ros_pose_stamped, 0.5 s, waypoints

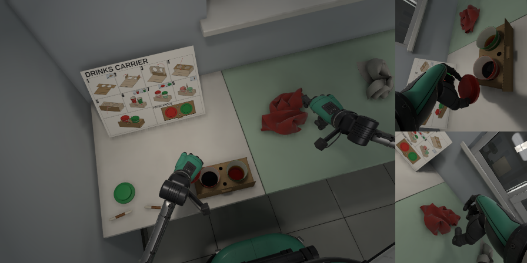R 528 -221 217, 27 -10 -96, 94 24 24, 31, tips 16 15 107, 16 78 108, 6 43 74, -10 40 66, -21 39 60. L 474 220 136, 27 21 -94, -64 77 -2, 33, tips 15 -13 125, 15 -78 125, 6 -45 63, -10 -42 56, -22 -42 51. Base. Camera 189 211 1035, 42 -6 -90, -25 -97 -5
right_pose: {position: {x: 0.5283, y: -0.2209, z: 0.2168}, orientation: {x: 0.614, y: 0.776, z: 0.043, w: 0.139}}
right_gripper: {position: 0.0306}
right_thumb: {thumb_x: 0.0161, thumb_y: 0.0153, thumb_z: 0.1073}
right_index: {index_x: 0.0160, index_y: 0.0783, index_z: 0.1078}
right_middle: {middle_x: 0.0062, middle_y: 0.0434, middle_z: 0.0742}
right_ring: {ring_x: -0.0100, ring_y: 0.0401, ring_z: 0.0661}
right_little: {little_x: -0.0215, little_y: 0.0392, little_z: 0.0596}
left_pose: {position: {x: 0.4744, y: 0.2205, z: 0.1361}, orientation: {x: -0.337, y: 0.925, z: 0.051, w: 0.166}}
left_gripper: {position: 0.0335}
left_thumb: {thumb_x: 0.0145, thumb_y: -0.0129, thumb_z: 0.1245}
left_index: {index_x: 0.0150, index_y: -0.0782, index_z: 0.1254}
left_middle: {middle_x: 0.0064, middle_y: -0.0446, middle_z: 0.0631}
left_ring: {ring_x: -0.0104, ring_y: -0.0423, ring_z: 0.0561}
left_little: {little_x: -0.0219, little_y: -0.0418, little_z: 0.0508}
base: {forward: 0.0000, left: 0.0000, turn_left: 0.000}

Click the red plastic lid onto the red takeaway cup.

right_pose: {position: {x: 0.5284, y: -0.2210, z: 0.2167}, orientation: {x: 0.614, y: 0.776, z: 0.043, w: 0.139}}
right_gripper: {position: 0.0304}
right_thumb: {thumb_x: 0.0160, thumb_y: 0.0154, thumb_z: 0.1073}
right_index: {index_x: 0.0161, index_y: 0.0782, index_z: 0.1078}
right_middle: {middle_x: 0.0062, middle_y: 0.0433, middle_z: 0.0742}
right_ring: {ring_x: -0.0101, ring_y: 0.0401, ring_z: 0.0661}
right_little: {little_x: -0.0212, little_y: 0.0392, little_z: 0.0597}
left_pose: {position: {x: 0.4489, y: 0.1524, z: 0.1356}, orientation: {x: -0.236, y: 0.956, z: 0.030, w: 0.169}}
left_gripper: {position: 0.0186}
left_thumb: {thumb_x: 0.0156, thumb_y: -0.0282, thumb_z: 0.1229}
left_index: {index_x: 0.0162, index_y: -0.0632, index_z: 0.1230}
left_middle: {middle_x: 0.0064, middle_y: -0.0446, middle_z: 0.0630}
left_ring: {ring_x: -0.0106, ring_y: -0.0426, ring_z: 0.0558}
left_little: {little_x: -0.0215, little_y: -0.0418, little_z: 0.0507}
base: {forward: 0.0001, left: 0.0000, turn_left: 0.000}
